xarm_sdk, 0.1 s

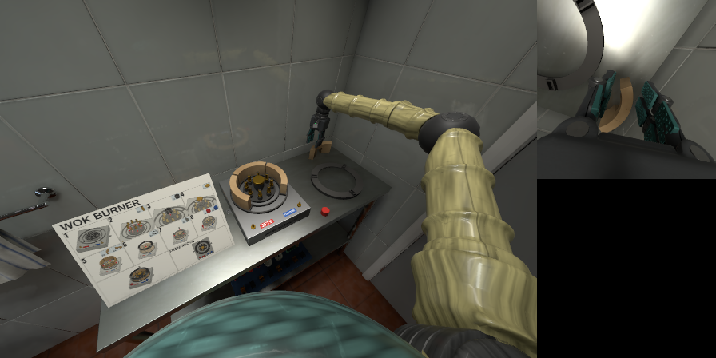R 948 -402 142, 6 4 -100, 83 56 7, 45. Base. Camera 132 -15 680, 71 -11 -69, -16 -99 0
arm.set_servo_cartesian([948.5, -401.9, 141.8, 175.7, 0.1, 123.9])
arm.set_gripper_position(344)
base.move(0.0, 0.0, 0.0)

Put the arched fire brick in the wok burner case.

arm.set_servo_cartesian([993.2, -442.0, 133.1, 174.7, 0.3, 114.9])
base.move(-0.1, 0.0, 0.0)
